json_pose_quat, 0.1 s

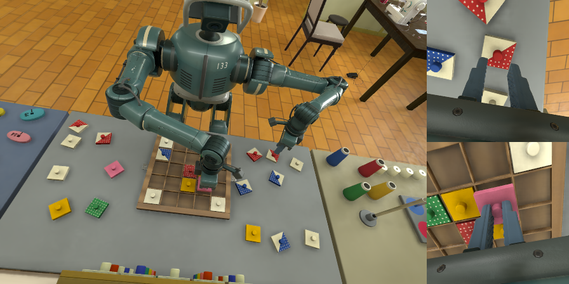R 483 62 65, 0 -1 -100, 100 0 0, 13. L 294 346 69, 0 -1 -100, -93 37 0, 28. Base. Camera 766 7 704, -58 9 -81, -7 98 16
{"right": {"position": [0.483, 0.062, 0.065], "rotation": [0.003, 0.706, 0.708, -0.001], "gripper": 0.013}, "left": {"position": [0.294, 0.346, 0.069], "rotation": [0.005, 0.563, -0.826, 0.004], "gripper": 0.028}, "base": [0.000, 0.000, 0.000]}

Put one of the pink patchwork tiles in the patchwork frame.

{"right": {"position": [0.482, 0.062, 0.061], "gripper": 0.000}, "left": {"position": [0.294, 0.346, 0.063]}}
